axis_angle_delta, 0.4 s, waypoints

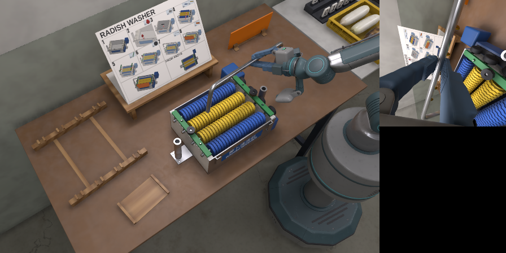R 389 348 274, 80 37 -47, -51 0 -86, 13. Base. Camera -240 927 1172, 46 -23 -86, -44 -90 0

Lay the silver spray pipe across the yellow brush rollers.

position: -4.8 10.0 0.2; rotation: -0.50 -0.65 -0.58 9.7; gripper: 0.0
base: 0.0 0.0 0.0
